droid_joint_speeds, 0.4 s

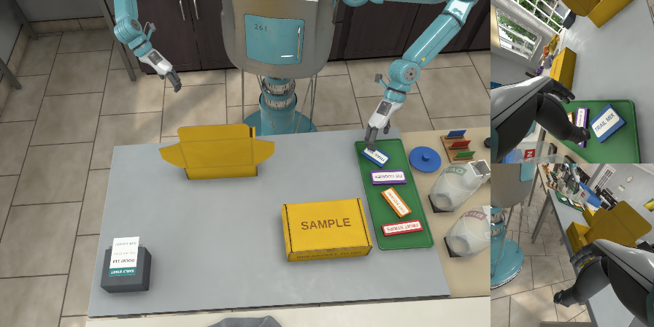R joints 110 108 -119 128 107 -54 -48, 289 -348 924, -8 5 -100, 50 87 0, 69, tips 15 5 125, 21 89 125, 4 89 125. L joints 28 98 -53 130 37 -29 31, 389 388 896, 15 21 -97, -86 51 -2, 69, tips 15 -5 124, 21 -89 126, 4 -89 125. Torso joints 305. Base. Camera 1199 184 1950, -51 -16 -84, -22 98 -5

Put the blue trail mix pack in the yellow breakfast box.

[0.00, 0.00, 0.00, 0.00, 0.00, 0.00, -0.01, 0.27, 0.000, 0.000, 0.000, 0.000, 0.000, 0.000, 0.000, 0.000, 0.000, -0.14, -0.36, -0.32, -0.42, -0.77, 0.23, 0.38, 0.24, 0.000, 0.004, 0.000, 0.000, -0.006, 0.000, 0.000, -0.005, 0.000, 0.000, 0.000, 0.001, 0.000]
